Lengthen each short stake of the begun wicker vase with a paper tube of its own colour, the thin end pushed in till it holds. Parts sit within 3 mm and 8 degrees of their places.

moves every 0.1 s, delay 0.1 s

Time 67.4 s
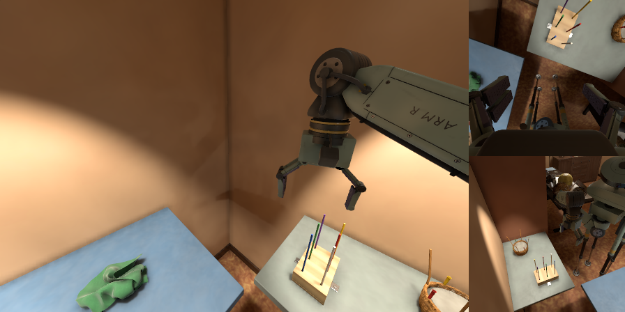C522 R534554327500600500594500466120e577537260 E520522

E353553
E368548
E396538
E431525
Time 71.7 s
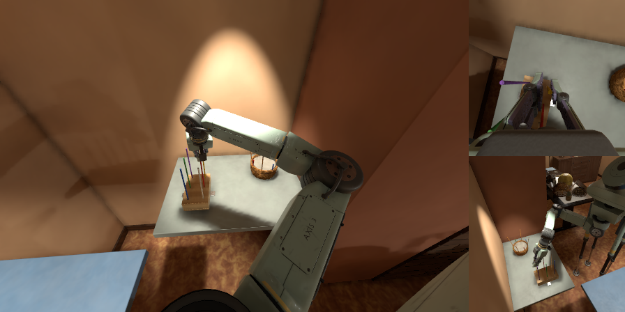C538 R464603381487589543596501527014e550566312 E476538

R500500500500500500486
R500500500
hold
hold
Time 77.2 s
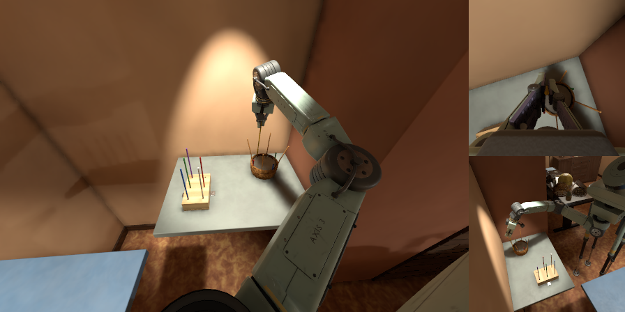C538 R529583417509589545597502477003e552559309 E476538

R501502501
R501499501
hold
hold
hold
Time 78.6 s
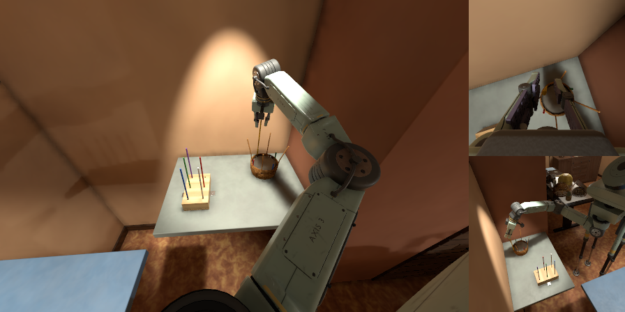C538 R529583417509589545597501477026e551558309 E476538

R500479500
R499463499
R496455497
R483459489500497500500
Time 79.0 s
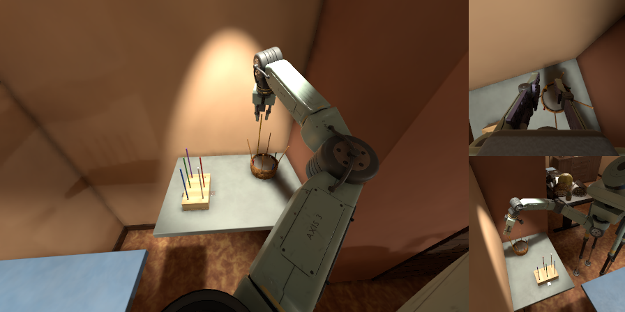C538 R529570416509589545597501477026e547551309 E476538

R469472480500494500500
R459487473500493500500
R456499471500494500500
R456507471500492500500e509505494
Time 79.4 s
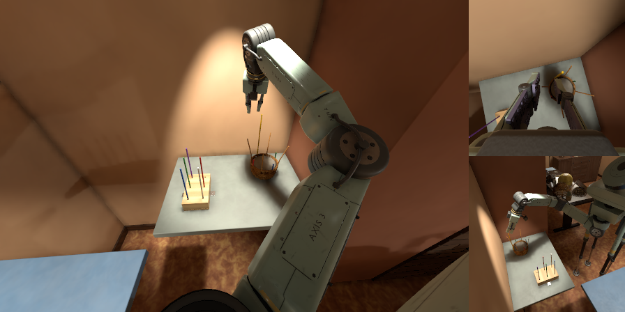C538 R516562408506589546599501484026e547547307 E476538

R457510472499489501500
R456512471499489501500
R455512471499490501500
R454513470499491500500
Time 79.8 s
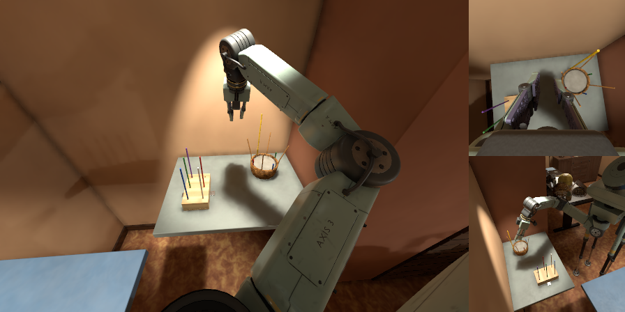C538 R496566394499589546600501499026e551549305 E476538

R454512471499491500500
R453513470500490501500
R454512470500490501500
R455513470499491500500
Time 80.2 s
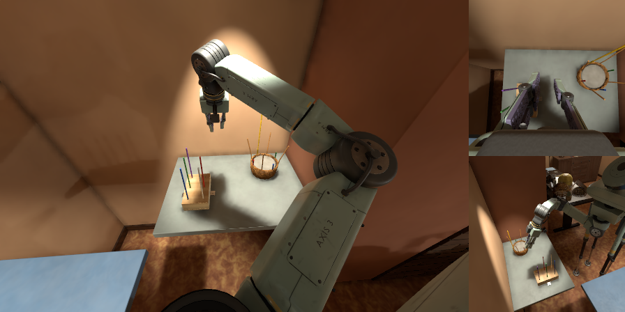C538 R479571384494589546599501511026e551550305 E476538

R455512471499491500500
R461511475499491501500
R469510479499491501500
R472512481
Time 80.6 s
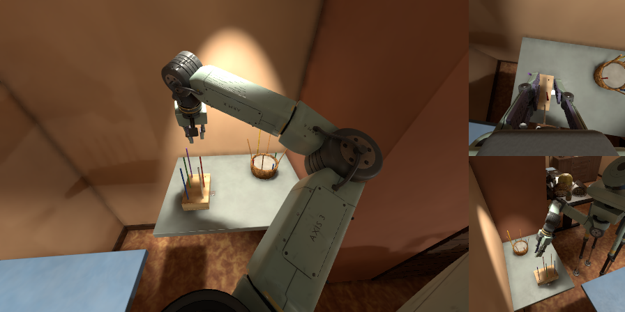C538 R462575373488589544597501523026e548550309 E476538

R472514482
R475514484
R481513487
R490508493
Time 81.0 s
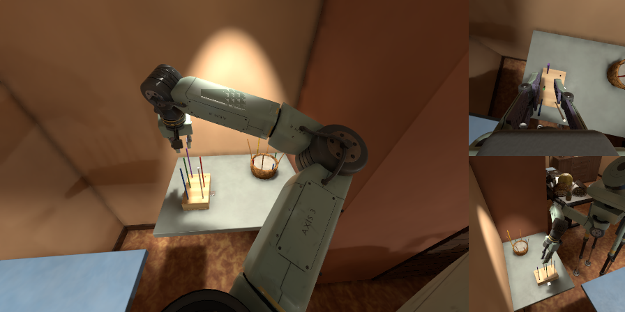C538 R452581365487589543596502526026e544550312 E476538

hold
hold
hold
hold
R500507500
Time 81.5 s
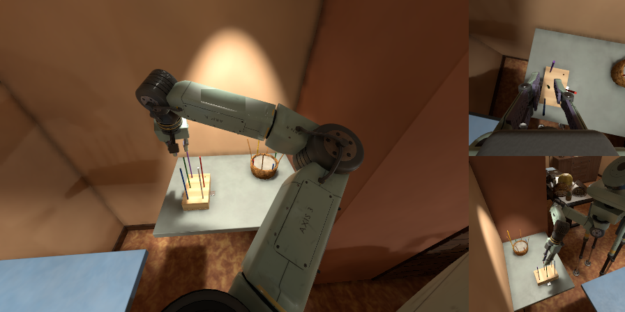C538 R450582364486589543596502526026e542550313 E476538

R500516500
R500525500500499499500
R500529500
R500530500
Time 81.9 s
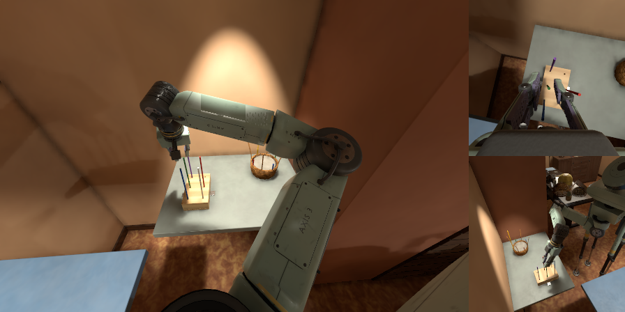C538 R450590364487589543596501527026e543552313 E476538

R500529500500500500488
R500525500
R500520500
R500511500
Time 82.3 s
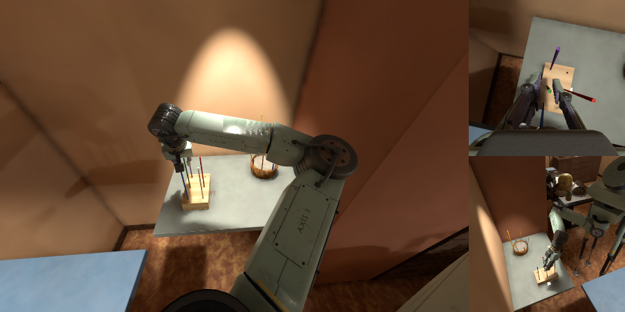C538 R450601364487589543596501527017e545557314 E476538

hold
hold
R500500499500500500486
hold
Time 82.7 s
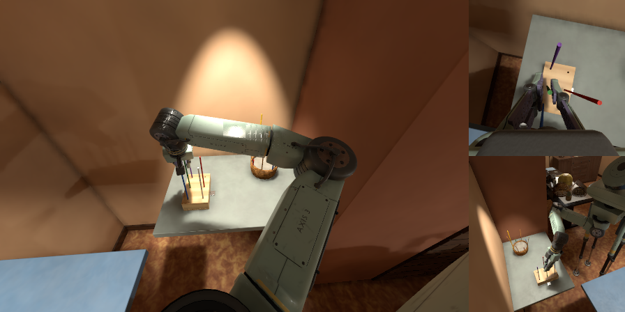C538 R450603364487589543596501527014e545558314 E476538

R500500500
hold
hold
hold
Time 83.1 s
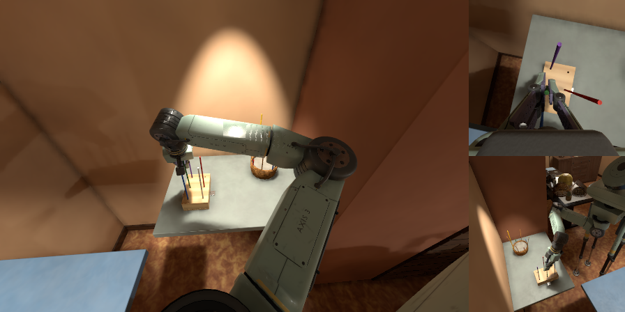C538 R450603364487589543596501527004e545558314 E476538

hold
hold
hold
hold
R500490500e500501501
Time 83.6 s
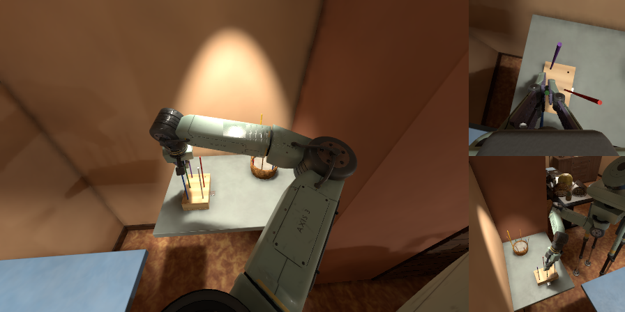C538 R450603364487589543596501527003e545558314 E476538

R500478500e499496500
R500465500e497485497
R501457501e496480495
R505451503
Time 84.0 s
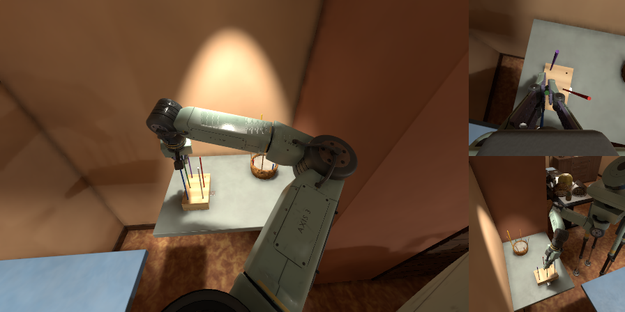C538 R450595364487589543596501527003e544556314 E476538

R511449507500501500500
R524458515500504500500
R537471523500506500500
R546481528500507500500
